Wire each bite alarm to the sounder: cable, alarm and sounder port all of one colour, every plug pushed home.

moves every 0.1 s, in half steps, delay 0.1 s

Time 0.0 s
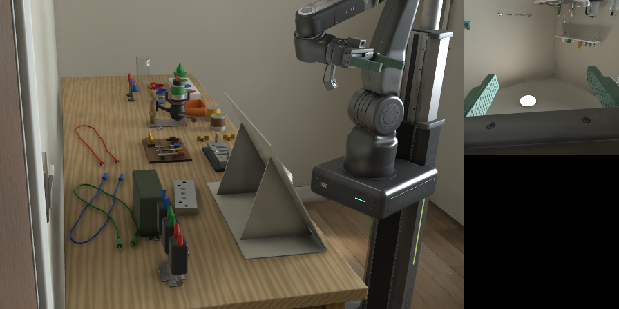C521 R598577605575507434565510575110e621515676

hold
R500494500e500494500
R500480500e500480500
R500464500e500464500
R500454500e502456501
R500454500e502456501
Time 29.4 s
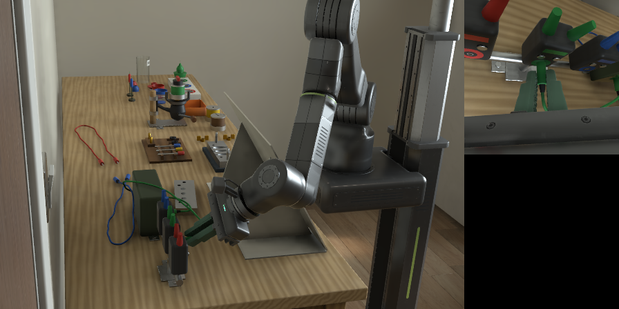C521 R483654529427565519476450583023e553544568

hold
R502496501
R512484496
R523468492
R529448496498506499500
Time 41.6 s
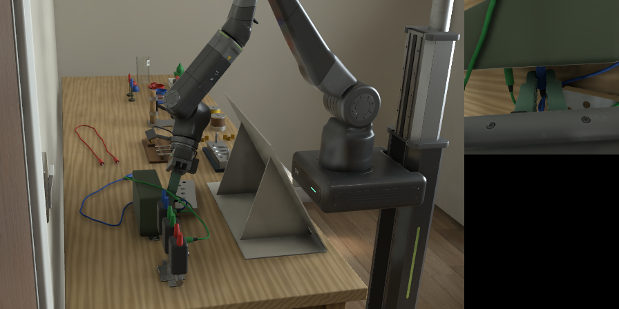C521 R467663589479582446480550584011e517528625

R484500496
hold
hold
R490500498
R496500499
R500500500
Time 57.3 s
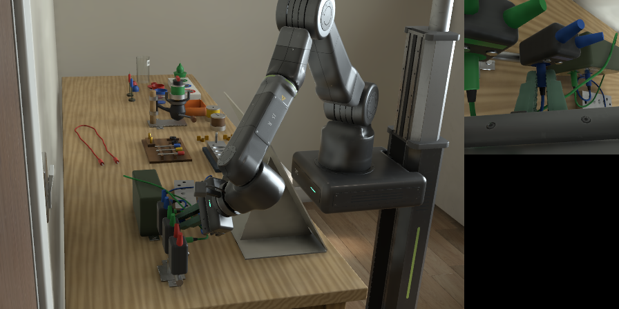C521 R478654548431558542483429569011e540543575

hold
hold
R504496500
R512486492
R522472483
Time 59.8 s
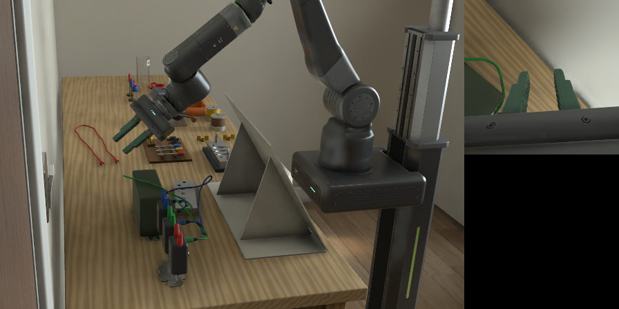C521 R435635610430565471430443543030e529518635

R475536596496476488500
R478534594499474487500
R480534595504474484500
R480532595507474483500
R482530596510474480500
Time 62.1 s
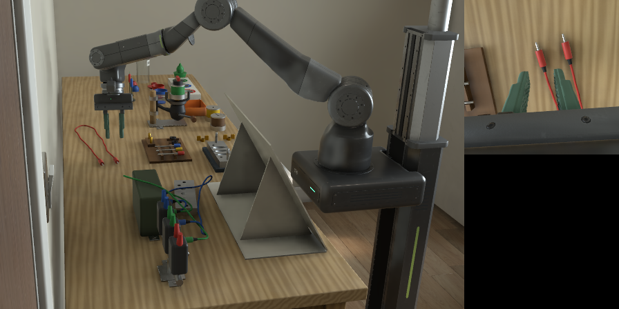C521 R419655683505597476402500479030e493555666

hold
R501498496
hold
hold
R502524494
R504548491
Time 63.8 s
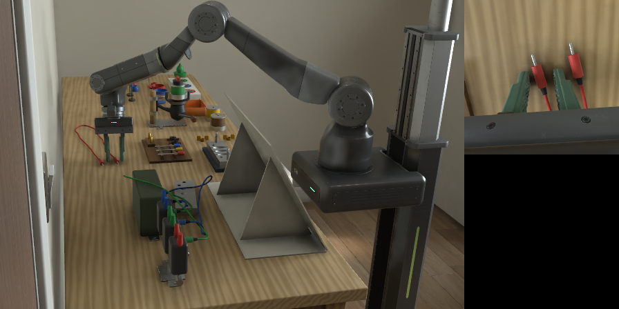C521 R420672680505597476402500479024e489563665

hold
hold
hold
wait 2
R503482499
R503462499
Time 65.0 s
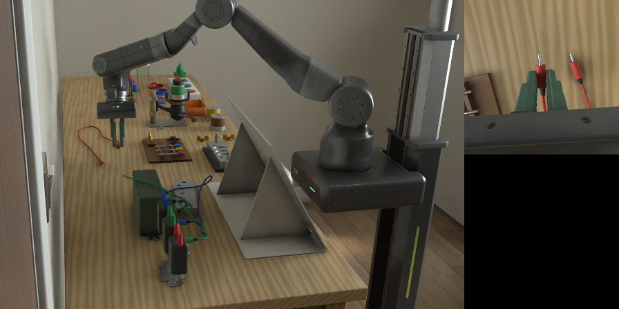C521 R426658673507595470400505492011e495552662

R546482443489532485500
R546486443489532485500
R548488444487530484500
R546490443487530484500
R546490443489530485500
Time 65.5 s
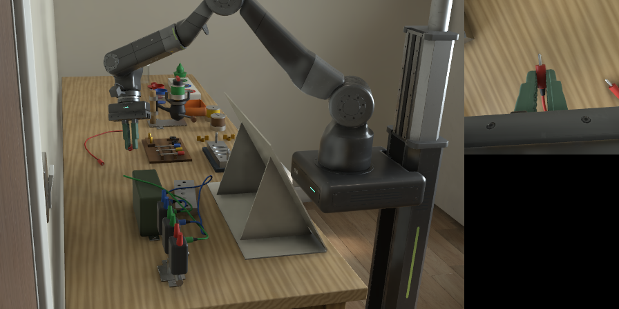C521 R438655658510590457404520520011e501543659

R545490440490532483500
R545490440490532483500
R544490442490530483500
R544488442489530485500
R544488442489530485500
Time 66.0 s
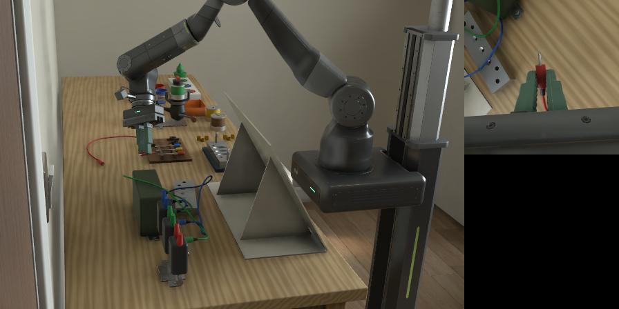C521 R449653643509584446418537543011e506536655

R542490441490530483500
R541492441490530483500
R539492440490530483500
R539494440490530483500
R539496440490530483500
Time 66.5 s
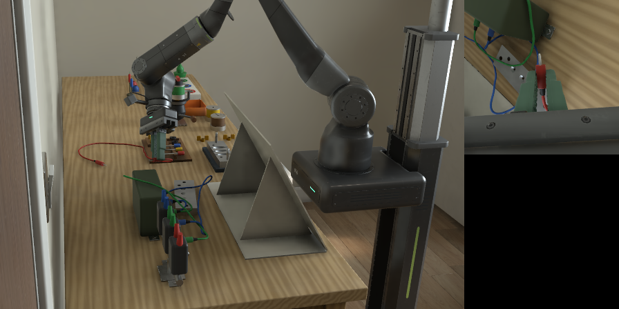C521 R459651627505577437439553559011e512530650

R536502441490532483500
R534504440490532483500
R532510442490530481500
R530518441492528482500
R522528449492526486500
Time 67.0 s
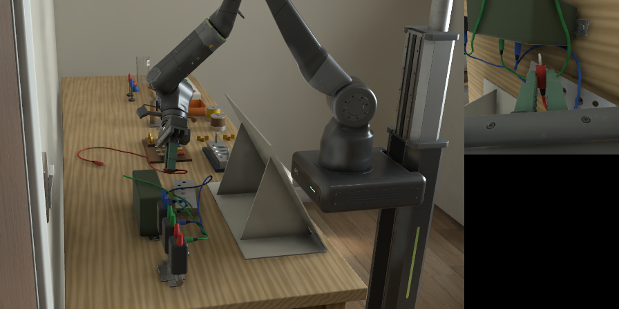C521 R468653611498571430468566568011e513529645

R517534457494522489500
R514536471495516491500
R510532480496510494500
R506518490499506497500
hold
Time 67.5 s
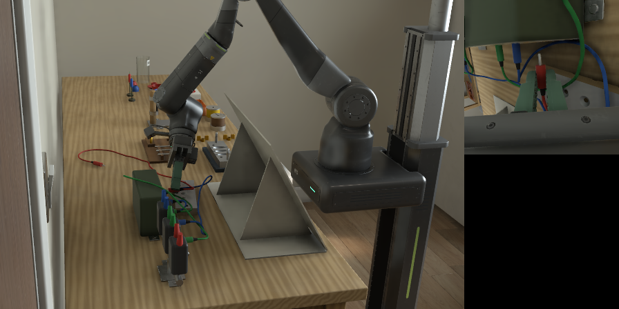C521 R471662604494569428482571568011e509533642

hold
hold
hold
hold
R501500503
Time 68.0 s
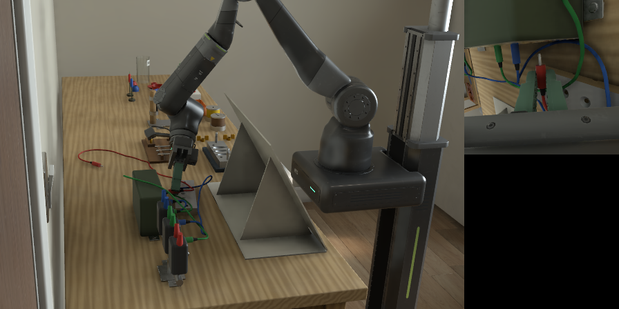C521 R471662604493569428482570569011e509533642

hold
hold
hold
R496500499
R493502497
R491502496
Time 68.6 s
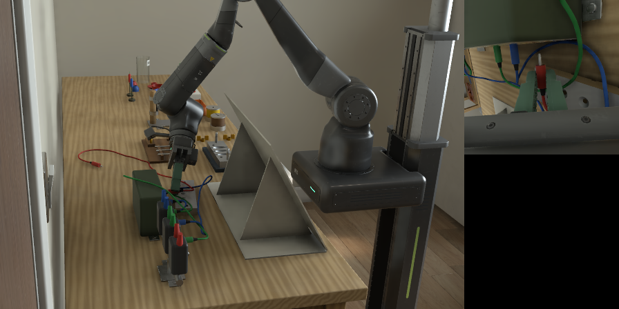C521 R470662604493569428482570569011e508534642

R489498496
R489498496
R489498496
R489498496
R487498495
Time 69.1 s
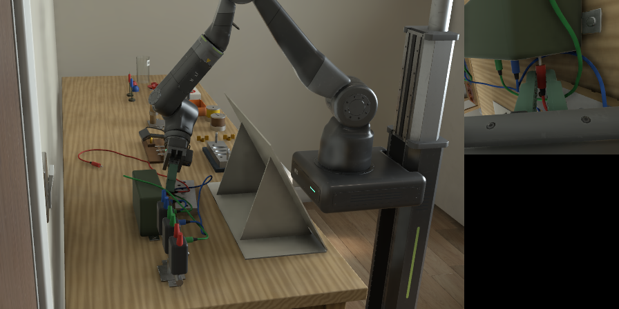C521 R467662603494569428482570569011e507535641

R484498496
R483498495
R483498495
R479498494
R479498494
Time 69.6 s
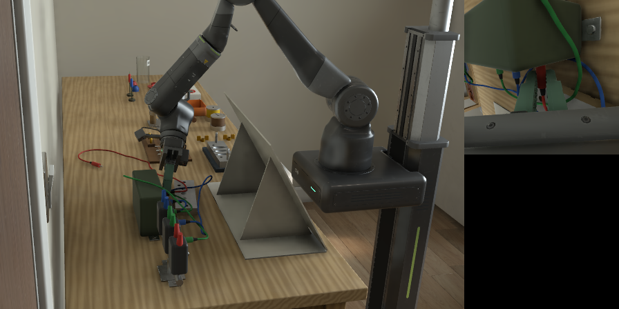C521 R465662603495569428482570569011e506536641

R479498494
hold
hold
R491498496
R494498498
R498498499
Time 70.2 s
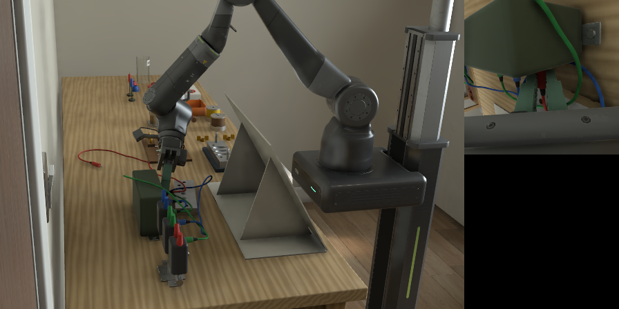C521 R464662602495569428482570569011e506536641

R503498499
hold
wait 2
R500498500500500500521
hold
hold
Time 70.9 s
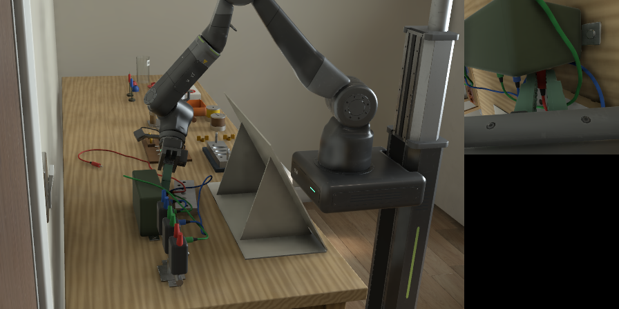C521 R464662602494569428482570569011e506536641

hold
hold
hold
R501496503
R502486512
R502474527
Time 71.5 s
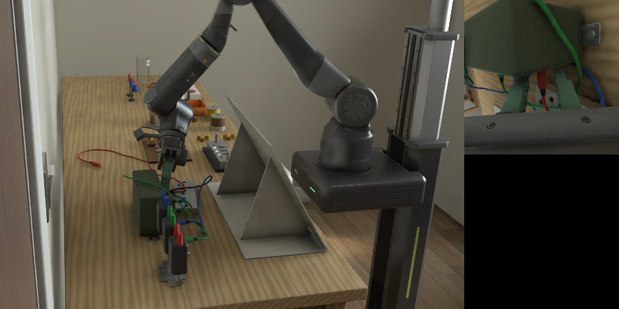C521 R464661603494569428482570569032e507535641

R500462545500494504500
R494456558501488509500
R485464561501480513500
R475476557504472517500
R471486553505470519500
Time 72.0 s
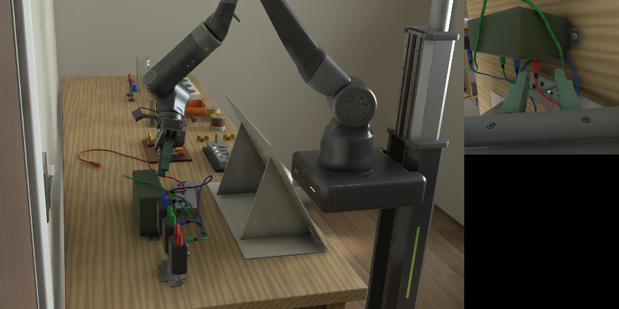C521 R460652617497570428466567566032e511531649

R468490548505470519500
R470492544505470519500
R469496541505468521500
R467498541505468521500
R465498540505470519500
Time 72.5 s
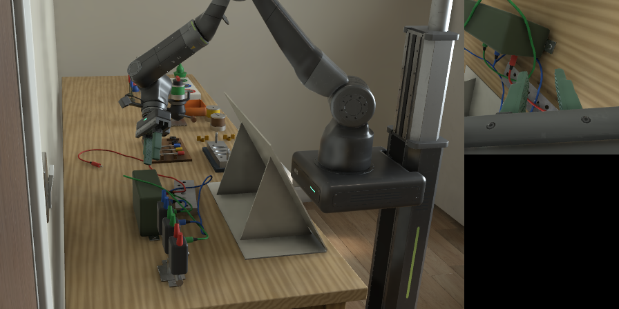C521 R451651630505573432437555555032e507535654

R465500540505470519500
R465500540505470521500
R465502540505470521500
R465502540505470519500
R463502539505470519500
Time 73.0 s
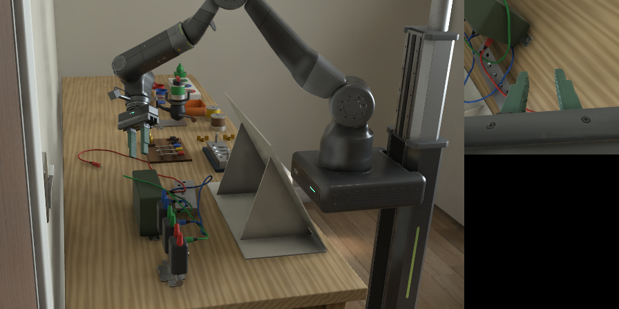C521 R441651641510577437415540536032e501542657

R461502538505470519500
R461502538505468519500
R463502539505468519500
R463502539505470521500
R461502538505470521500
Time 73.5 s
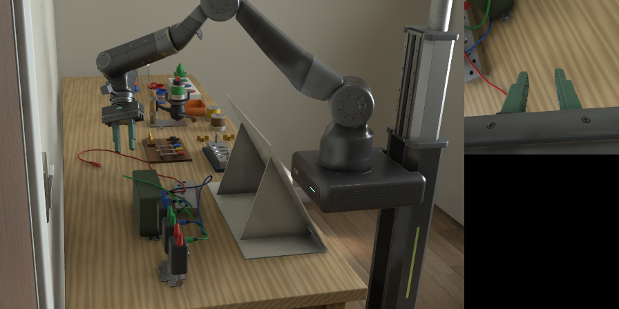C521 R430652652513582444403522510032e496550660

R461502538505470519500
R461504538505470519500
R461504538505470519500
R461504538505468519500
R460502536505468519500
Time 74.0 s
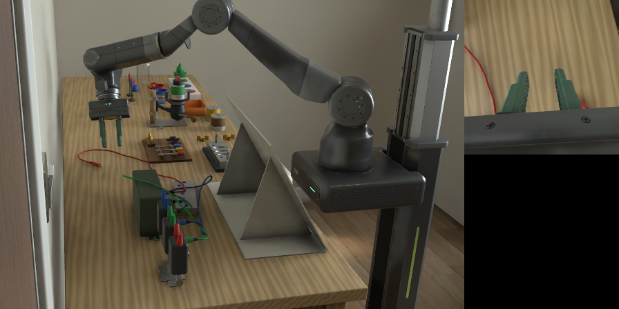C521 R419654662513586451402505482032e490560663

R462502537507470520500
R462502537507470520500
R464502537505470519500
R468502533504474517500
R475502527503480514500
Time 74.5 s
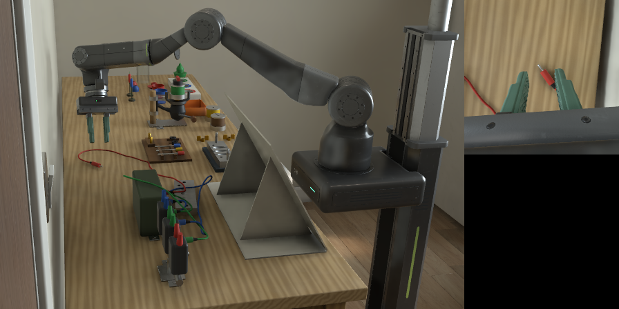C521 R409655672511591459411491456032e486570666

R482500519504484512500
R489498513503490508500
R494498504500496504500
R500500500
hold
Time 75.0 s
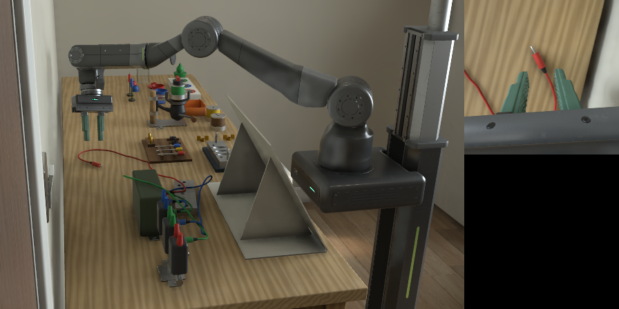C521 R406655676508592461415486449032e485574667

hold
hold
hold
R503496497
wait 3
R502522490
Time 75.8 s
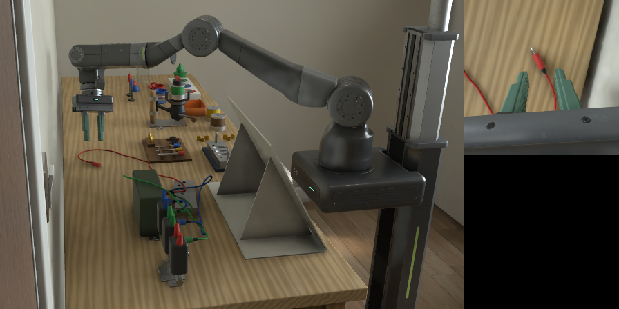C521 R406655675508592461415486449032e485573667

R503546482
R504560478
R505554483
R505544487
R506530490
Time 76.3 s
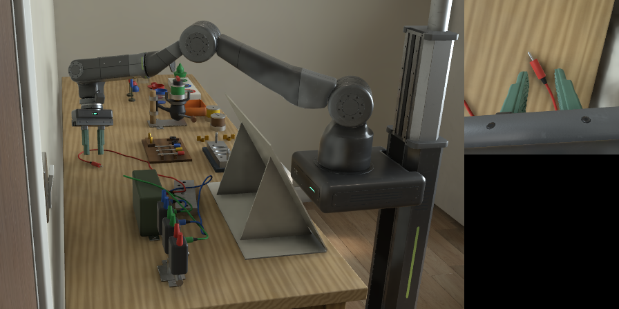C521 R406667671508592461415486449032e483578665

R505518493
R504510495
hold
hold
R503500499500500500469
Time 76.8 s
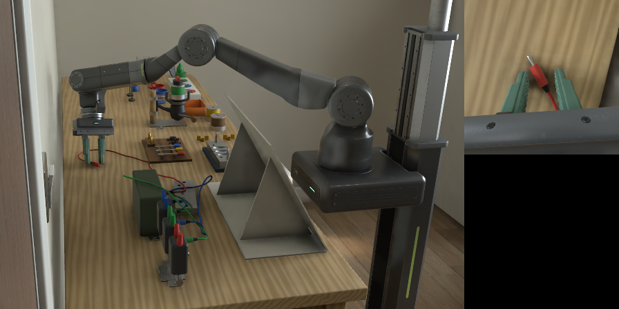C521 R407671670508592461415486449032e482579664

hold
hold
hold
hold
hold
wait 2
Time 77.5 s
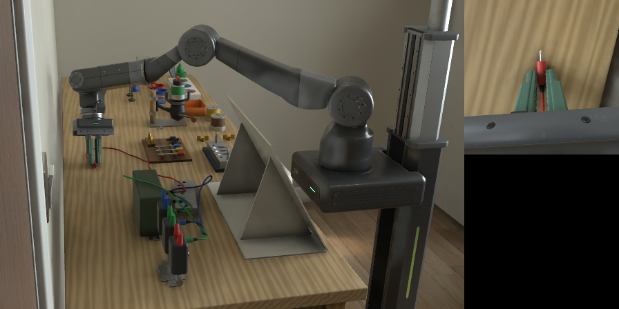C521 R407671670508592461415486449011e482579664

R503480497
R503460497
R508434490503504499500
R519422479506508496500
R537424456509514493500
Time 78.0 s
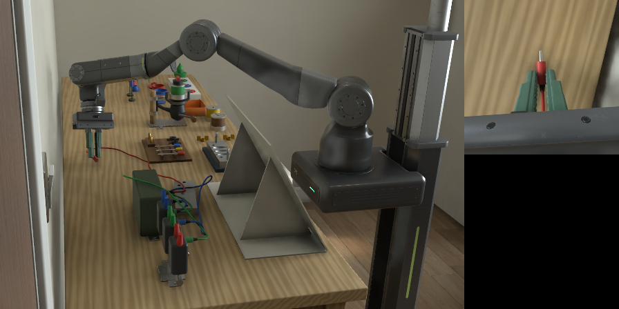C521 R407662669508592462414487451011e486570662

R551434436513520488500
R562446425518526488500
R566456421517526490500
R570464420517526490500
R570470420519526490500
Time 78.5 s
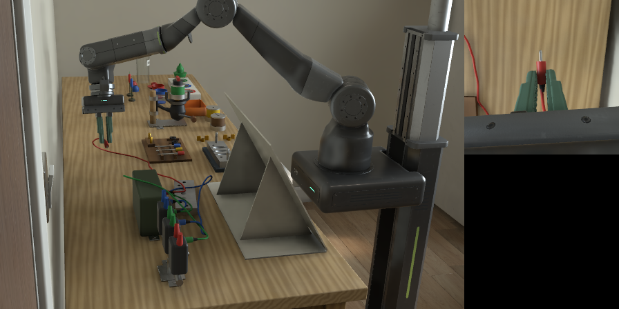C521 R422647651510596472405501468011e498545648

R571474418518528492500
R573476419516528493500
R573478419515526495500
R573480419517526496500
R572480416516526498500
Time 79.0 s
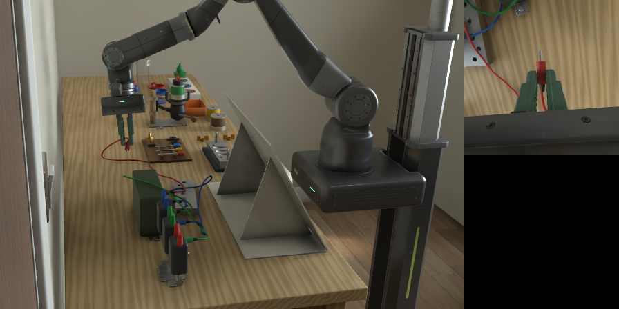C521 R440641630510598485401509494011e513530634

R572482416516526498500
R570484416515526500500
R568486415514526501500
R564486413514526501500
R559486409514526503500
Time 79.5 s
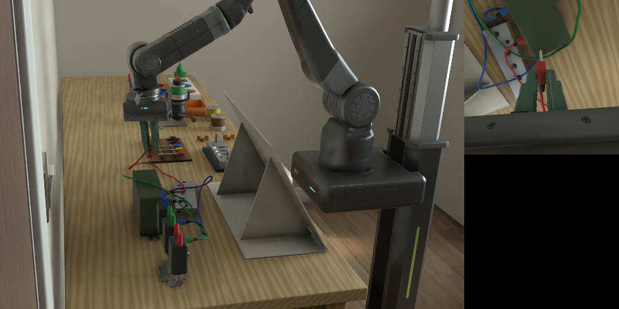C521 R459637607508600498402508519011e528522621

R554488407513526505500
R551490404512526507500
R547490402512526509500
R543492403513526511500
R541494402512526513500
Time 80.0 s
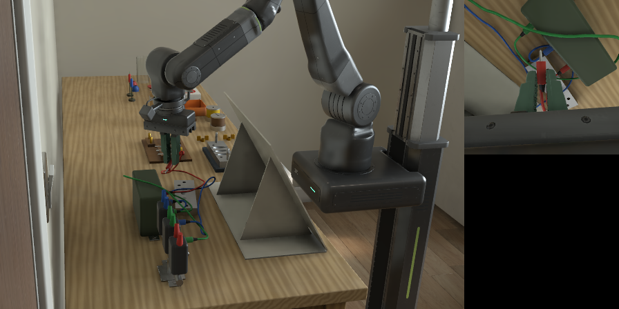C521 R472634582502600509409498542011e538521608

R540496399509526514500
R540498399509528516500
R539502401510528519500
R537506401509526521500
R534510402506526522500
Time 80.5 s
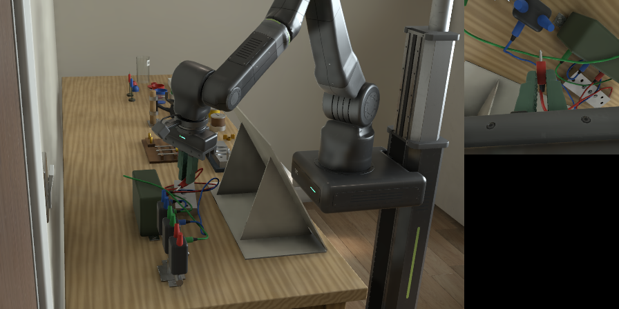C521 R482634554491598520424480562011e546526591

R534516404506526524500
R532524407505526526500
R530532413504524529500
R528538419503524531500
R525542426500522532500
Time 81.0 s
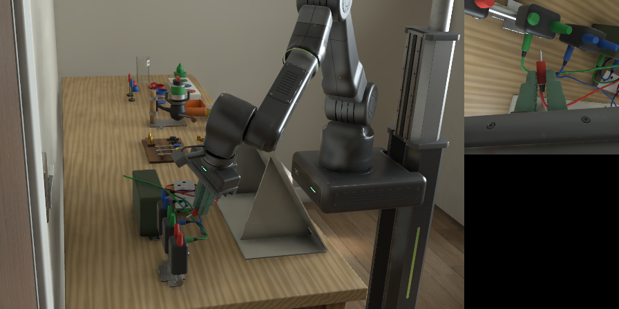C521 R490641529473592529448461576011e552539573

R521544431498518532500
R516540442497514529500
R513534456497512525500
R509524471497510518500
R506514479497506512500
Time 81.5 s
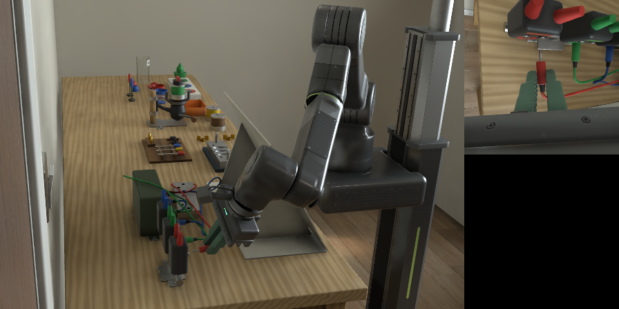C521 R495652513455583534471450582011e557553560

R504506491
R501500498499502502500
hold
hold
hold
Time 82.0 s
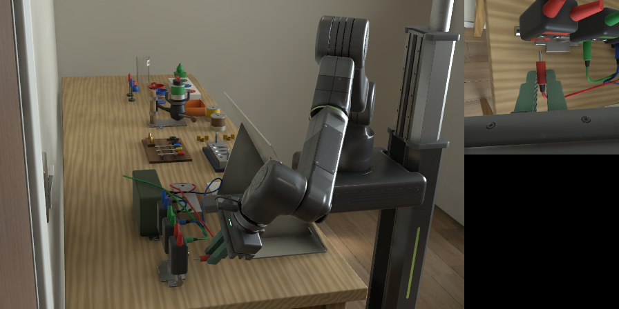C521 R495653511453581535475450583011e557555558

hold
R503498503
R502498505
hold
R500498504
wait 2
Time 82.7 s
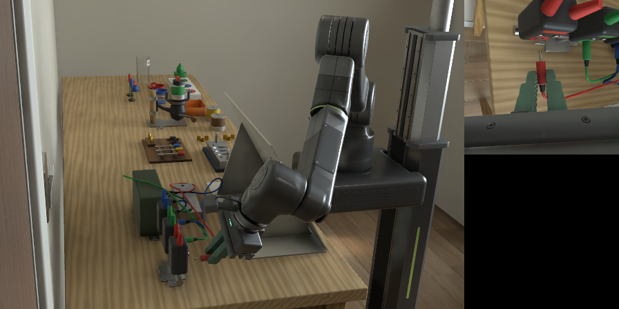C521 R495653512453581535475450583011e557554559

hold
R496500500
R490502498
R487502499
R487498499
R487496499
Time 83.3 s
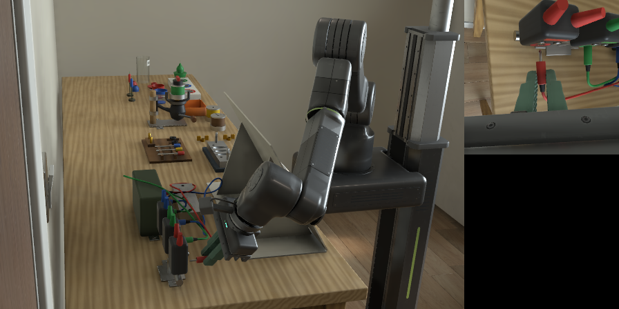C521 R492654511453581535475450583011e556556558

R488498497
R488498497
R488498497
R486498499
R484498498
